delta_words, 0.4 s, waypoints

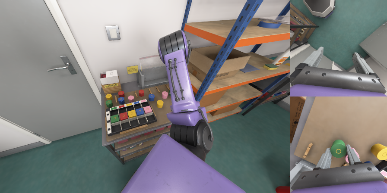R 225 546 585, 0 100 0, -45 0 -89, 49. L -548 279 -149, 0 100 0, -64 0 -77, 94. Base. Head -50 47. Camera 1379, 0 73 69, 100 0 0

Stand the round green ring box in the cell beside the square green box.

R left 65 up 52 near 30 cw 4 close 5 L near 1 tipaway 0 B500500500
